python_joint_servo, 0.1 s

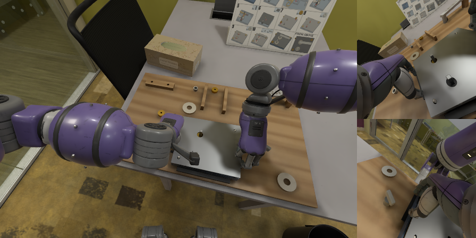R joints 109 50 -106 107 109 -86 -120, 339 -198 790, 0 0 -100, -99 12 0, 46, tips 15 16 124, 24 77 125, 7 77 125, -10 40 66. L joints 90 32 -99 130 16 -87 89, 390 10 781, 3 0 -100, -97 23 -3, 29, tips 15 -17 124, 15 -78 125, 7 -44 74, -10 -40 66. Torso joints 381. Base. Head 0 58. Camera 169 0 1246, 53 0 -85, 0 -100 0
right.servo_j([1.898, 0.879, -1.843, 1.868, 1.909, -1.506, -2.096])
right.gripper.move(0.046)
right.move_thumb(0.015, 0.016, 0.124)
right.move_index(0.024, 0.077, 0.125)
right.move_middle(0.007, 0.077, 0.125)
right.move_ring(-0.010, 0.040, 0.066)
left.servo_j([1.569, 0.563, -1.727, 2.266, 0.275, -1.521, 1.550])
left.gripper.move(0.029)
left.move_thumb(0.015, -0.017, 0.124)
left.move_index(0.015, -0.078, 0.125)
left.move_middle(0.007, -0.044, 0.074)
left.move_ring(-0.010, -0.040, 0.066)
torso.move(0.381)
base.move(0.000, 0.000, 0.000)
head.move(0.002, 1.011)

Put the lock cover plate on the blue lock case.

right.servo_j([1.884, 0.862, -1.849, 1.850, 1.900, -1.493, -2.104])
right.gripper.move(0.045)
right.move_thumb(0.006, 0.017, 0.123)
right.move_middle(0.005, 0.077, 0.126)
right.move_ring(-0.010, 0.041, 0.065)
left.servo_j([1.569, 0.554, -1.722, 2.265, 0.279, -1.523, 1.555])
left.gripper.move(0.027)
left.move_thumb(0.025, -0.019, 0.124)
left.move_index(0.016, -0.077, 0.125)
left.move_ring(-0.010, -0.040, 0.065)
